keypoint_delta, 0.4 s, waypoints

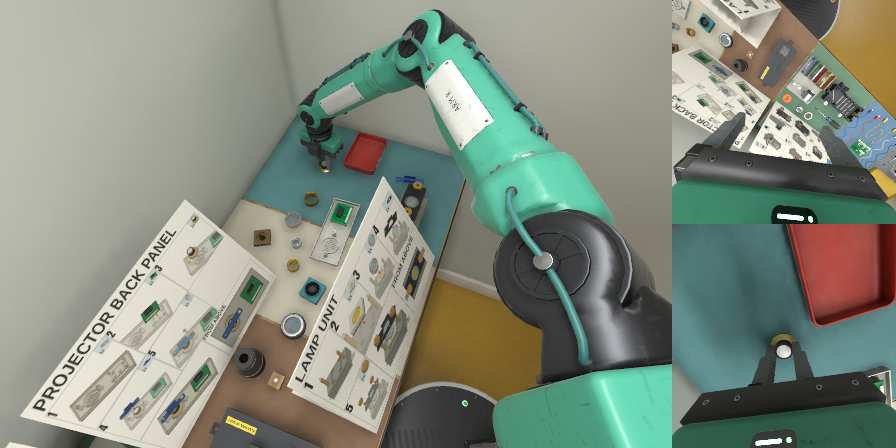R -82 830 689, 1 100 0, 85 0 -53, 24. L -258 380 -82, 0 100 0, 8 0 -100, 110. Base. Camera 853, -5 86 50, 100 6 0

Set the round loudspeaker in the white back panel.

R500434488521501487480501512 L500500500500500500500500500 B500500500
